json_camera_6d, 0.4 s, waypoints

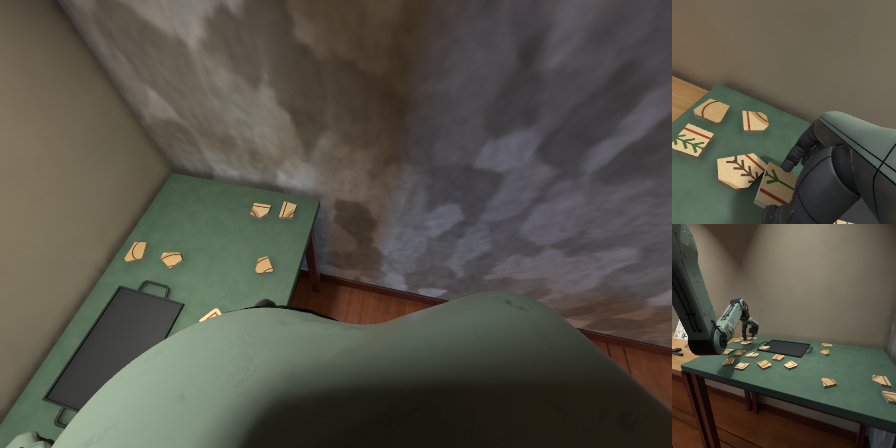R -584 510 601, -2 68 73, -93 -29 24, 30, tips 19 22 148, 19 88 150, 8 54 76, -13 51 68. Base. Camera 850, 0 -53 -85
{"arm": {"position": [-0.584, 0.510, 0.601], "rotation": [-0.371, 0.676, -0.636, -0.928, -0.288, 0.235], "gripper": 0.030, "thumb": [0.019, 0.022, 0.148], "index": [0.019, 0.088, 0.150], "middle": [0.008, 0.054, 0.076], "ring": [-0.013, 0.051, 0.068]}, "base": [0.000, 0.000, 0.000]}

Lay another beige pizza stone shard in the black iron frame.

{"arm": {"position": [-0.583, 0.466, 0.631], "rotation": [-0.807, 0.386, -0.448, -0.580, -0.661, 0.476], "gripper": 0.015, "thumb": [0.020, 0.032, 0.147], "index": [0.021, 0.078, 0.149], "middle": [0.008, 0.054, 0.076], "ring": [-0.013, 0.050, 0.068]}, "base": [0.000, 0.000, 0.000]}
